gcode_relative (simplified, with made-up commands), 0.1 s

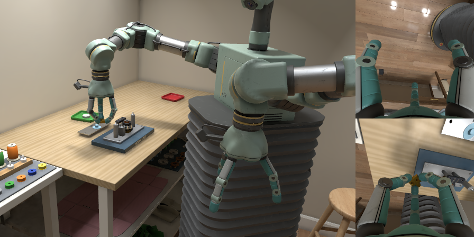R 519 -169 124, -1 0 -100, -86 -52 1, 20, tips 0 -16 147, 16 9 147, -16 10 147. L 280 429 175, 0 0 -100, 0 -100 0, 142, tips 0 82 147, 71 -41 147, -71 -41 147. Base. Camera 599 954 555, -29 -89 -35, -96 29 6

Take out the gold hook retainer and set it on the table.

T1 G91 G1 X6.6 Y4.2 Z-6.7 A-0.1 B-0.3 C-4.1 S4.4
